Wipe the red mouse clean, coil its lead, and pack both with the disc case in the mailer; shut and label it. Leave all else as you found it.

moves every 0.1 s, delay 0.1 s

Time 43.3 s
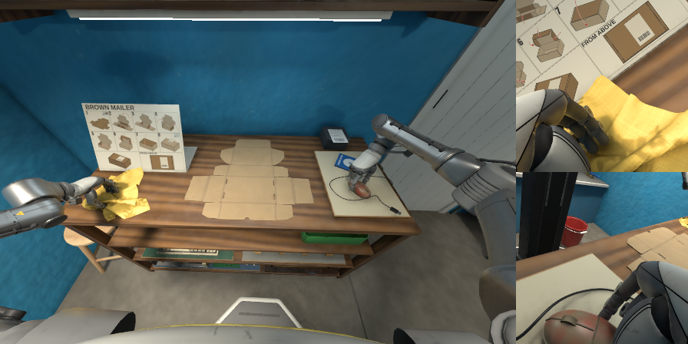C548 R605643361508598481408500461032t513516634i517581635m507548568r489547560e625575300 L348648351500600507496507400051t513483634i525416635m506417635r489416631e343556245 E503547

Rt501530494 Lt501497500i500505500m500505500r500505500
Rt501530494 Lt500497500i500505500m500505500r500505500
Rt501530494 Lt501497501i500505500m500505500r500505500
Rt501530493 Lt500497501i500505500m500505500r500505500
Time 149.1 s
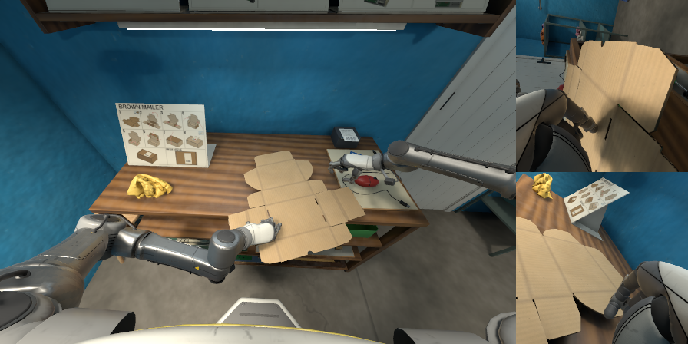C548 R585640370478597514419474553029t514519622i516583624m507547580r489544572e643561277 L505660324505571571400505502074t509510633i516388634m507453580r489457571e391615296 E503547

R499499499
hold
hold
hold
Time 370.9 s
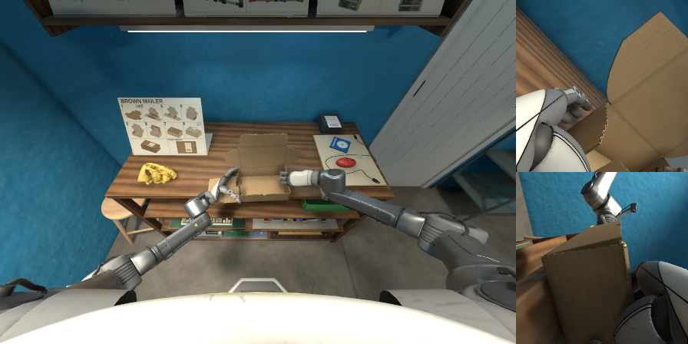C553 R533671372468567567405478476008t517540633i524564634m507564634r489564631e618612281 L481671363600505504504499400104t506538616i525362616m506362616r488361612e401637263 E500552

Rt500509497
R500502499t500509497r500497499
R500504499t500509497
R500506498t500509497 Lt500498501
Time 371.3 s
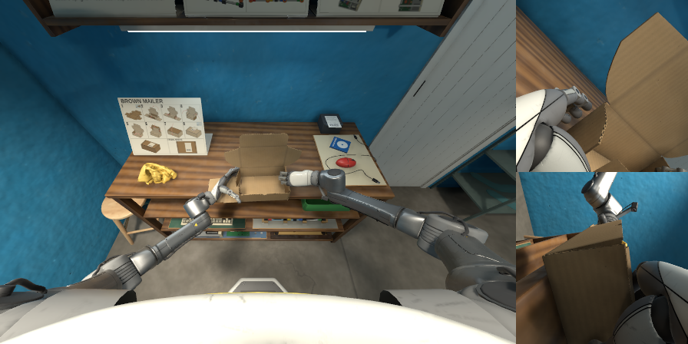C553 R533672372468567567405478477006t517540633i524563634m507563634r489563631e618612281 L481671364600505504504499400104t506538616i525362616m506362616r488361612e401637263 E500552

R500507498t500509497i500498500
R500508498t500509497
R500509498t500509497
R500509498t500509497
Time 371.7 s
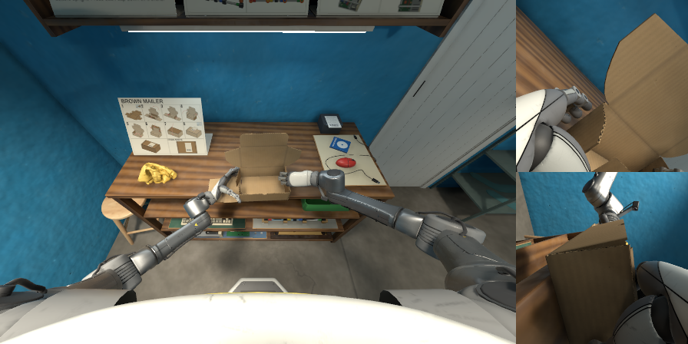C553 R533673373469568566405478477006t517540633i524563634m507563634r489563631e617612281 L481671364600505504504499400104t506536617i525362616m506362616r488361612e402637263 E500552

Rt500510497
Rt500509497i499496499m500498500
Rt500509497 Lt500500499
Rt500509497 Lt500500499
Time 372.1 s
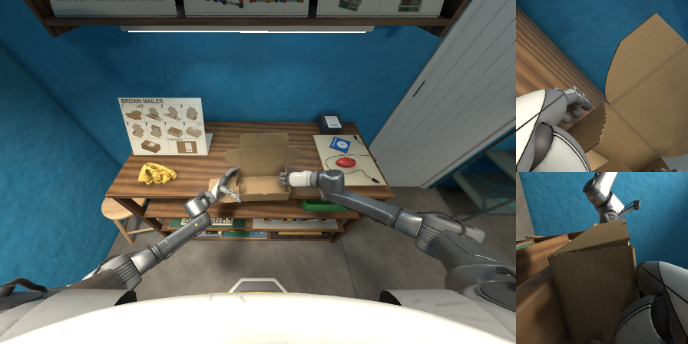C552 R533674372469568566405478478006t517540633i524562634m507563634r489563631e617612282 L481671364600505504504499400104t506536617i525362616m506362616r488361612e402636264 E500552

Rt501511497
R501507499t501512496i500496499
R501508499t501512496 Lt500501499
R500509499t501512496
R500510499t501512496 Lt500498501i500503502m500501501r500501501
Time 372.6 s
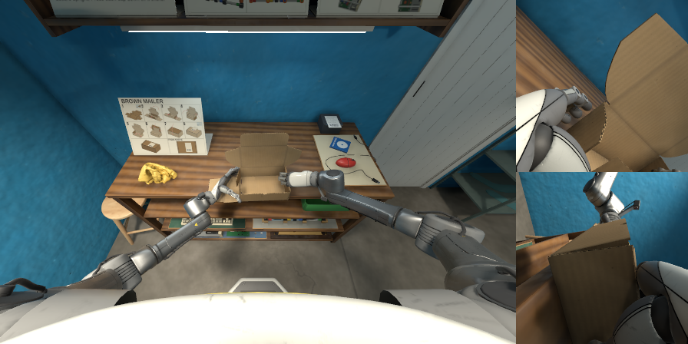C552 R533674373469568566405478478005t517540633i524562634m507562634r489563631e617612282 L481671364600505504504499400104t506536617i525362616m506362616r488361612e402637264 E500552

Rt501512496 Lt500495505i500506505m500504505r500504504
R500511499t501512496
Rt501512496 Lt500498502i500501502m500502502r500504504
Rt501512496 Lt500497501i500500499m500499498r500504504
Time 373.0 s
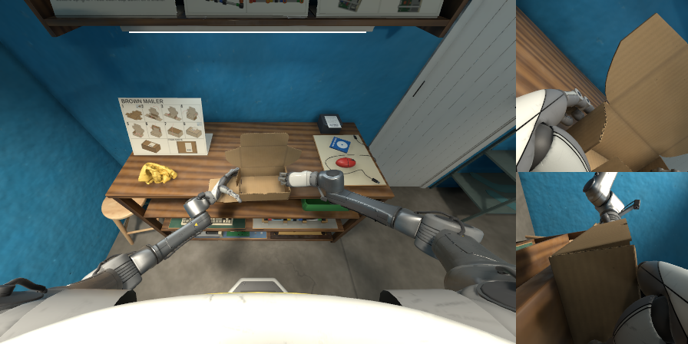C552 R533674373469569566405478478005t517540633i524562634m507562634r489563631e617613282 L481671364600505503504499400104t506535619i525367621m506365621r488365616e402637264 E500552

R501510499t501512496 Lt500497502i500501500m500502501r500501501
Rt501512496 Lt500496504
Rt501512496 Lt500495504i500501501
Rt501512496 Lt500494504
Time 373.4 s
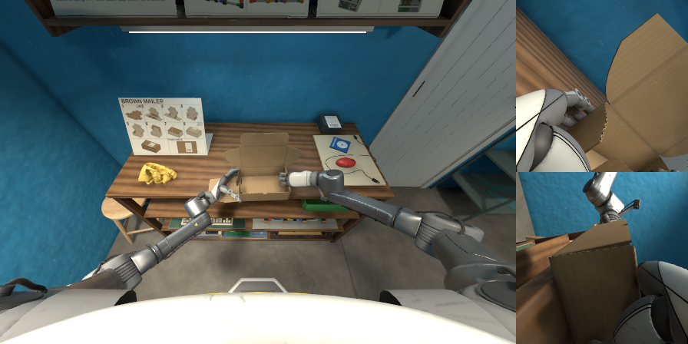C552 R533674373469569565405478479005t517540633i524562634m507562634r489563631e617612283 L481671364600505504504499400104t506535619i525368620m506367621r488367618e402636264 E500552

Rt501512496 Lt501493505
Rt501512496
Rt501512496 Lt501493505
Rt501512496 Lt501493505
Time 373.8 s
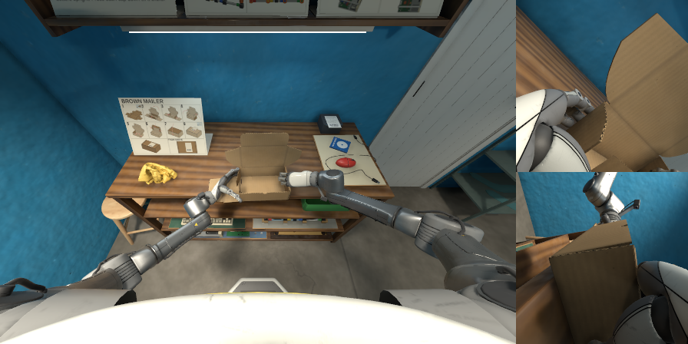C552 R533674373469569565405478479005t517540633i524562634m507562634r489563631e617612283 L481671364600505503503499400104t506533621i525368621m506367622r488366618e402636264 E500552

Rt500509497i500497499 Lt501492505
R500507499t500503499i500499500m500499500r500499500
R500505499t500499500i500501500m500501500r500501500
R500503499 Lt501492505
R500500499t500501500
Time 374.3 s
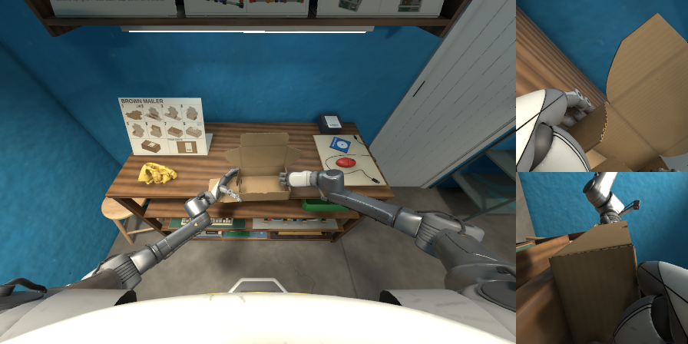C552 R533674372469569565405478478008t517538633i524563634m507563634r489563631e617612282 L481671364600505503503498400104t506533621i525368621m506367622r488366618e401636264 E500552

R500498499t500501500
R500497499t500499500i500502500m500502500r500502500 Lt501491505
R500495499t499495500i500507500m500507500r500507500
R500494499t498490500i500511501m500509501r500510500
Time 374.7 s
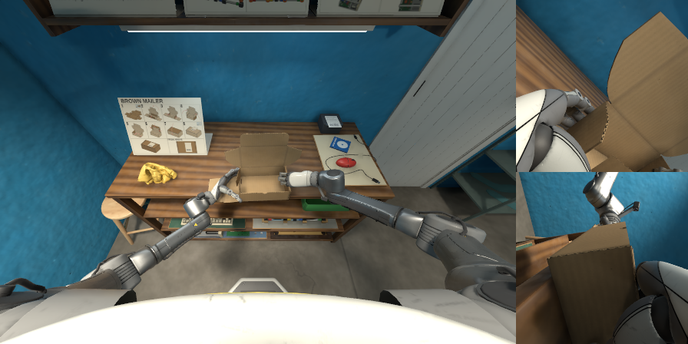C553 R533673372469568566405478477011t516537633i524565634m507564634r489565631e618612281 L481671363600505503504498400104t506533621i525368621m506367622r489366618e401636263 E500552

R500494499i500511501m500508501
R500494499t499495501i500505501
Ri501500500 Li500501501
hold
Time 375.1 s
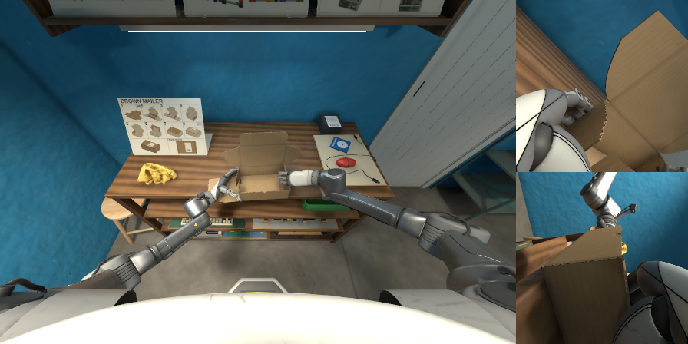C553 R533671372468567567405478476030t515528634i524575635m507573635r489574631e619611281 L480671364600505504504499400104t506530622i525367620m506367622r489366617e401636263 E500552

Lt501494503m501501500
hold
Lt501495503
Li499502501m500501501
R499500500 Lt500496503
Li499502502r500501501
Lt500497502
Lm500502501
Li500502501
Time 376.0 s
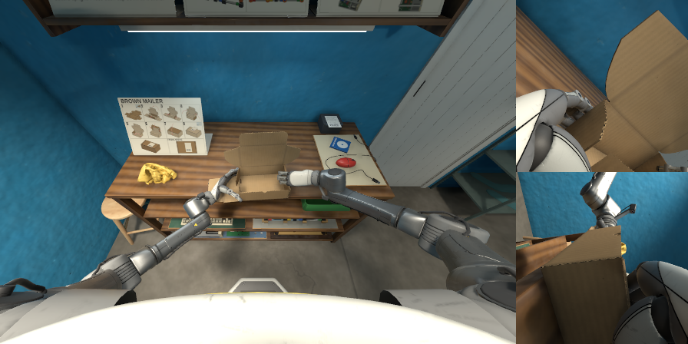C553 R533671372468567567405478476029t515528634i525574635m507573635r489574631e618611281 L480671364600505504504499400104t506531622i525367622m507367622r489367618e401636263 E500552

Lt500497502
R500488499t500497500i500503500m500503500r500503500 Lm500501500
R500468497t499495500i500505500m500505500r500505500
R497456496499500499500t500497500i500502500m500503500r500503500 Lr500500499
R493457496496500498500t499496500i500504500m500504500r500504500 Lt500498501
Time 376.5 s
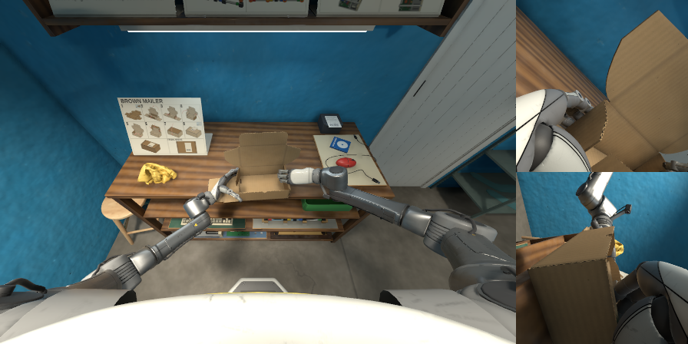C553 R533665371468567567405478476034t514526634i525576635m507576635r489577631e622607281 L480671364600505504504499400104t506531622i525368622m507368622r489367618e401636263 E500552

R484467496490501495500t499494500i500506500m500506500r500506500
R474481496482503491500t498491500i500510500m500510500r500510500 Li500502500
R469490496478504488500t498489499i500511500m500511500r500511500e475427568
R467493496476505487500t498489499i499510500m500511500r500511500 Lr500501501
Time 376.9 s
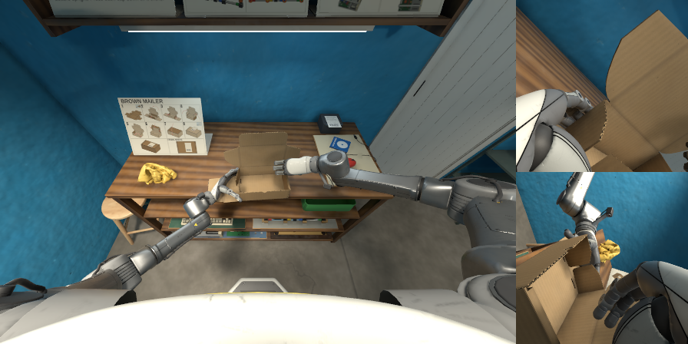C553 R527652370475578557403482482048t513519634i525583635m507583635r489584631e625585298 L480671364600505504504499400104t506531622i525368622m507367622r489367617e401636263 E500552

R469496496476505487500r500507500 Lm499501500
R472500498477505487500i500503500
R479512498482504490500 L499500499t500502498i500497498m499497497r500496497
R488530498491502495500 L500497499t499507494i500492493m500492492r500495495
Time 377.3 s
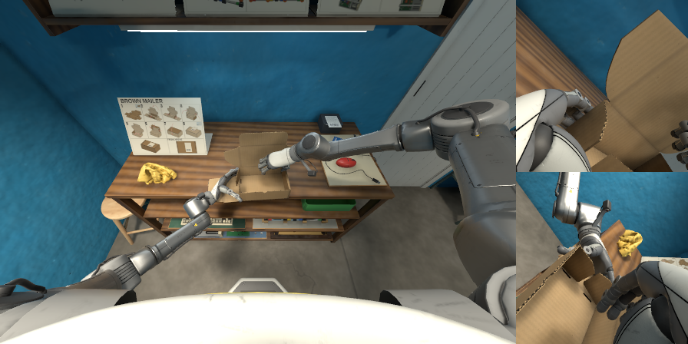C553 R515652367494596529400496493068t512508634i525593635m507594635r489594631e605557322 L481671363600506504504499400104t506531622i525368621m506368622r489367618e401636262 E500552

R497544498 L500494499t499509492i500488488m500489489r500490491
R501549498 L501492499i500492492m500492493
R500544498 L493491498t500503498i500496497
R500534498 L476493497i500500501e488495499
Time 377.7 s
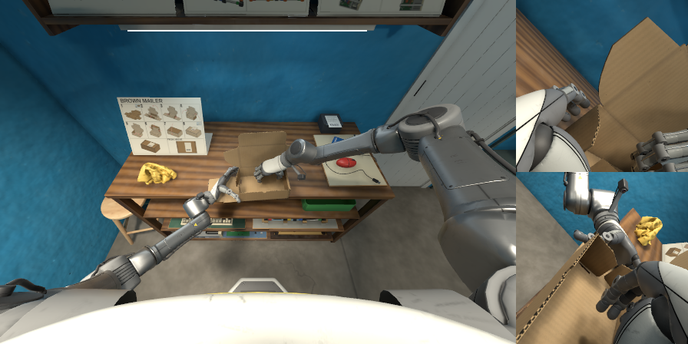C553 R512668366499598520400500495069t512508633i525593635m507594635r489594631e597568324 L480669363600504504504499400104t506539615i525358611m506357612r489358610e401636261 E500552

R499521498 L462494496m500501501e481491498
R499509498 L458495496t500500499e478489498
L464493495504501503500e479490496
Ri501503501 L478491492511501509500
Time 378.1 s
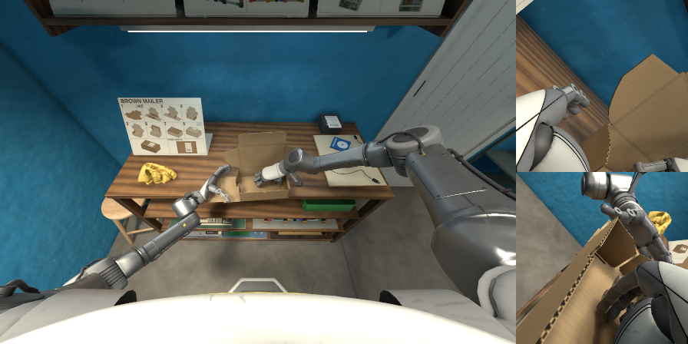C553 R512677367498598521400499495068t512508633i524592635m507594635r489594631e596577323 L467666363600503504504500400104t506539615i525357612m506357612r489357608e393633260 E500552

L491488488517501515500
R502506499i501504501 L499486484520500518500
L502485483521500519500
Ri501504501 L503485483522501519500
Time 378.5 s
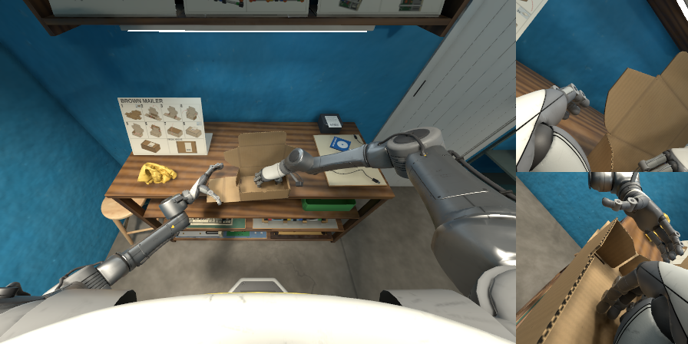C553 R512677367497598521400498495068t512508633i524592635m507594635r489594631e596578323 L461662358597521506501522403104t506538615i525357612m506358612r489356608e387631254 E500552

L503485484522501519500
Ri502505500 L503486484521501519500
L504486483521501519500
L504486482522501519500
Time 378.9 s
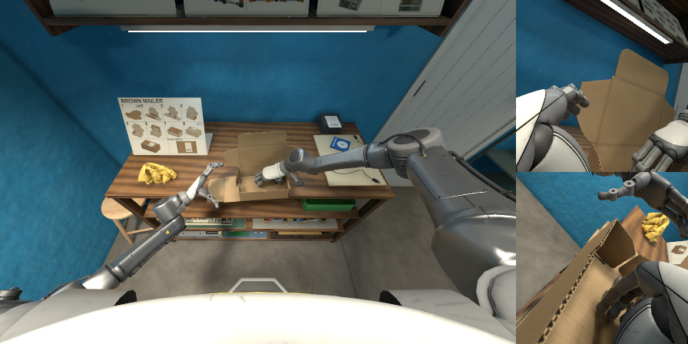C553 R512677367496598520400497495068t512508633i524592636m507594635r489594631e597578323 L462657351588546516489551415104t506538615i525357612m506358612r489356608e384631245 E500552

Ri502505500 L503486482522500519500
L504487482521500519500
Ri502506500 L504487482521501519500
L504488482521501519500
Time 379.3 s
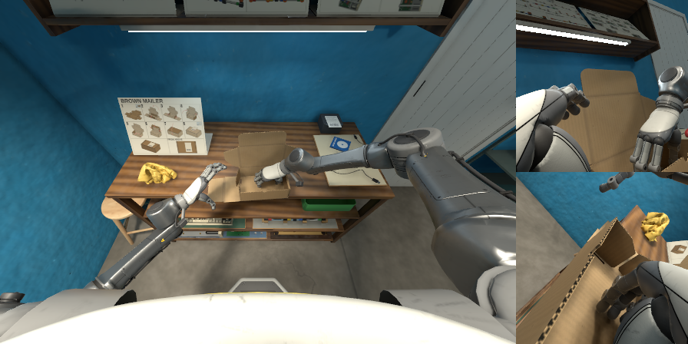C553 R512677367496598521400497495069t512508633i525593635m507594635r489594631e597578323 L462652345572561534471570435104t506538616i525358612m506358612r489356608e383630236 E500552

L504488483521501519500
L504488482522501519500
L503490485518501516500
Ri502506501
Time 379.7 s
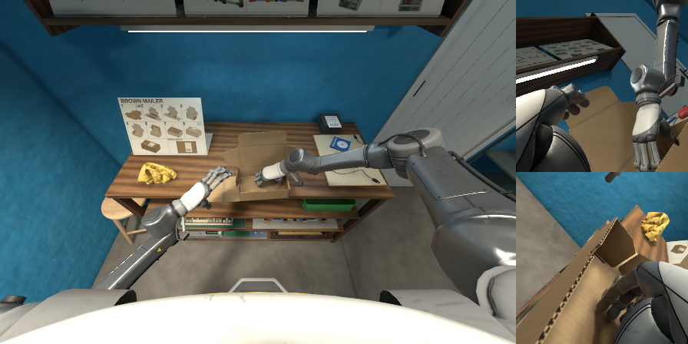C553 R512677367497598521400497495069t512508633i525593635m507594635r489594631e597578323 L463647338553565554449576459104t506538616i525358612m506358612r489356608e383630227 E500552

hold
L500500500500500500500
L500500500
Ri501507500
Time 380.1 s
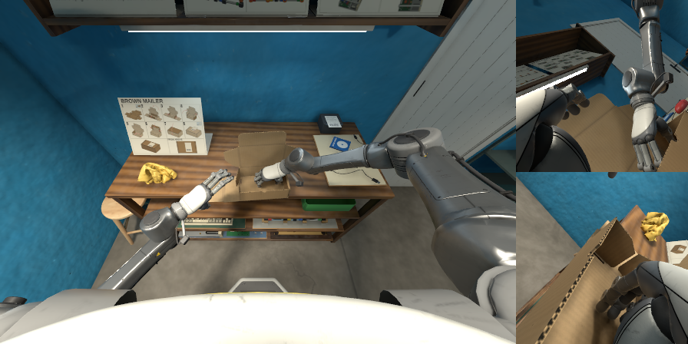C553 R512677367496598521400497495069t512508633i525593636m507594635r489594631e597578323 L463646336548564559443575466104t506538616i525358612m506358612r489356608e383630225 E500552

hold
hold
Ri502507499 L500500500
hold
Ri502508499
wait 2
Lt500499501
L500500500t503473515i501497499m500497501
Lt510429522i502492496m500488502r498499501
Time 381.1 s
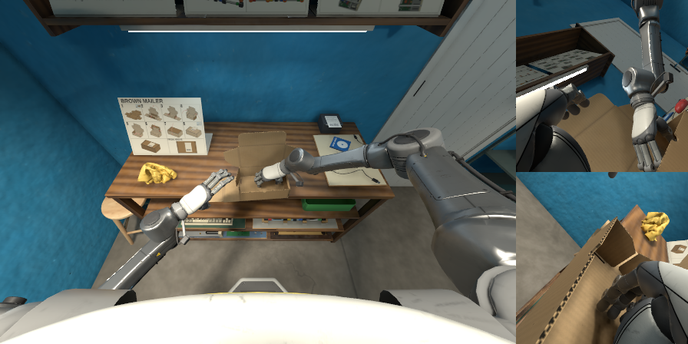C553 R512677367497598521400498495069t512508633i525594635m507594635r489594631e596578323 L463646336548564559443575466104t506538616i525358612m506358612r489356608e384630225 E500552

Lt518389504i503492496m499481500r495492500
Ri501507501 Lt520390477i503492495m499484498r493486494
Lt515426468m499489495r494491497
Lt508464475m499497498r497499501
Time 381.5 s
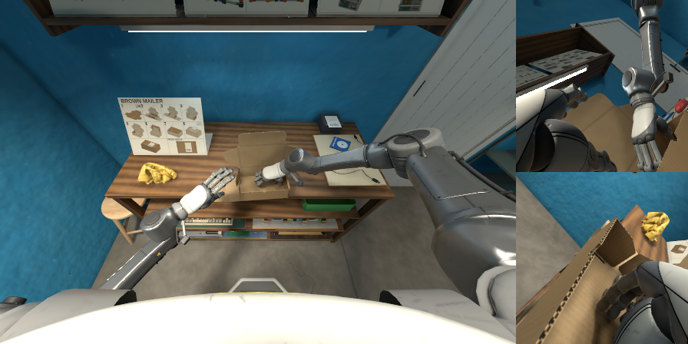C553 R512677367497598521400498495069t512508633i525593635m507594635r489594631e596578323 L463646337548564559443575465075t522434629i528348607m505338612r484347607e384630225 E500552

Ri502508500 Lt503487488i500499499m500499499r499501502
Lt502493493r500499500
L495505492497495497500
Ri502508499 L486517477490485491500
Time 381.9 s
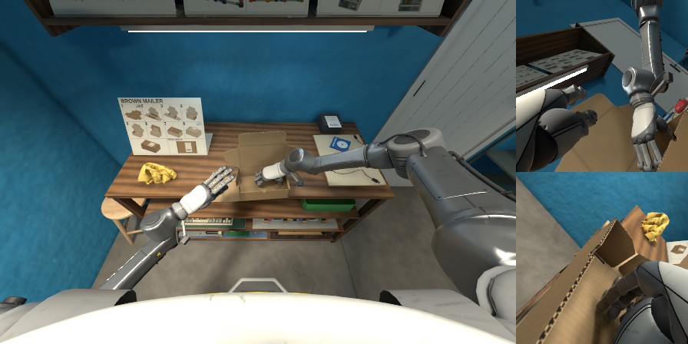C553 R512677367496598521400497495069t512508633i525593636m507594635r489594631e597578323 L463646337548564559443575466041t530398604i529345605m505335610r481344606e384630225 E500552

L480529464483481493500
L480536461478488505500
L481542465475496515500
L481547471474499518500
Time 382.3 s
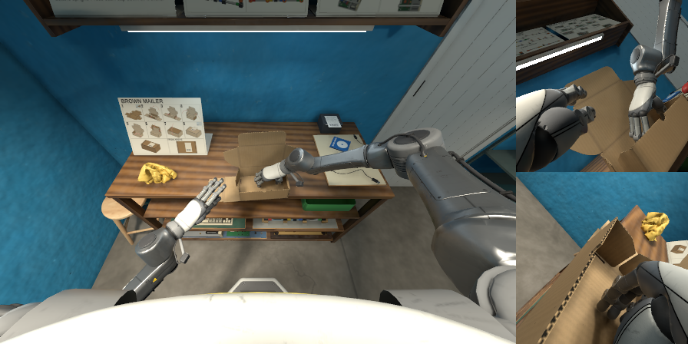C552 R512677368497598521400497495070t512508633i524595635m507594635r489594631e596578323 L456657324540575553455566439039t530395601i529345605m505335610r481343605e382625210 E500552

L483547477481498514500e456462549
L491542487494497505500
L501537493504496498500
L503539497508496495500
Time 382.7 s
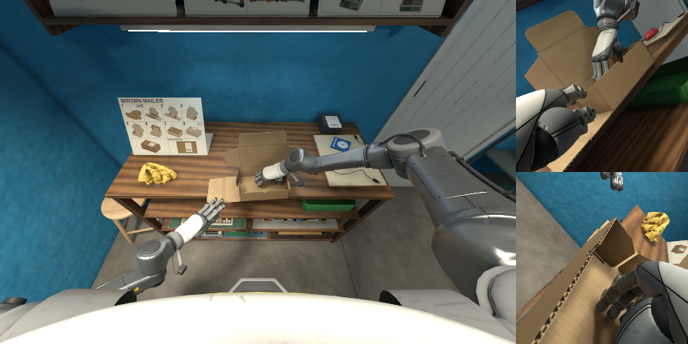C553 R512677367496598520400497495069t512508633i526593635m507594635r489594631e597578322 L450677313524591533448540424039t530395601i529345605m505335610r481343605e367613221 E500552

L502544504508496495500
L503547510506496496500
Ri502508500 L505540518505497497500
L504529524503499498500
